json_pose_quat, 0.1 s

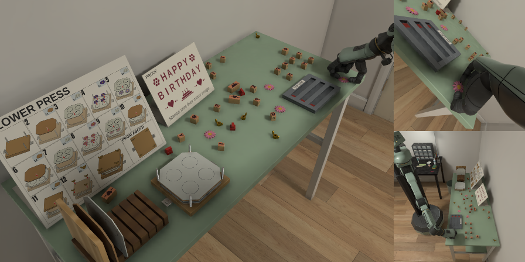R 811 15 -2, 6 -1 -100, 45 89 2, 17, tips 22 30 129, 23 81 130, 8 53 83, -13 49 75. Base. Camera -359 512 823, 72 4 -69, 5 -100 -1
{"arm": {"position": [0.811, 0.015, -0.002], "rotation": [0.028, 0.230, 0.973, 0.003], "gripper": 0.017, "thumb": [0.022, 0.030, 0.129], "index": [0.023, 0.081, 0.130], "middle": [0.008, 0.053, 0.083], "ring": [-0.013, 0.049, 0.075]}, "base": [0.000, 0.000, 0.000]}

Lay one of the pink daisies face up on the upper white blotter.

{"arm": {"position": [0.811, 0.015, -0.005], "rotation": [0.027, 0.230, 0.973, 0.003], "gripper": 0.014, "thumb": [0.022, 0.032, 0.128], "index": [0.023, 0.079, 0.130], "middle": [0.008, 0.053, 0.082], "ring": [-0.013, 0.050, 0.073]}}
